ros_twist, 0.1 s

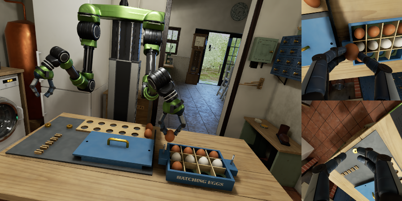R 468 -303 180, 11 -8 -99, -82 56 -14, 25, tips 0 -22 145, 12 20 146, -12 20 146. L 617 399 153, 1 6 -100, 19 98 6, 27, tips 0 23 145, 12 -21 146, -12 -21 147. Base. Camera 1275 336 501, -95 -6 -32, -10 99 12

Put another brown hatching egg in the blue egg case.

right_twist: {linear: {x: 0.000, y: 0.003, z: 0.001}, angular: {x: 0.00, y: 0.00, z: 0.00}}
right_gripper: {position: 0.025}
right_thumb: {thumb_x: 0.000, thumb_y: 0.000, thumb_z: 0.000}
right_index: {index_x: 0.000, index_y: 0.000, index_z: 0.000}
right_middle: {middle_x: 0.000, middle_y: 0.000, middle_z: 0.000}
left_twist: {linear: {x: 0.160, y: 0.187, z: -0.022}, angular: {x: 0.02, y: 0.02, z: 0.36}}
left_gripper: {position: 0.012}
left_thumb: {thumb_x: 0.000, thumb_y: 0.000, thumb_z: 0.000}
left_index: {index_x: 0.000, index_y: 0.000, index_z: 0.000}
left_middle: {middle_x: 0.000, middle_y: 0.000, middle_z: 0.000}
cmd_vel: {linear: {x: 0.000, y: 0.000}, angular: {z: 0.00}}
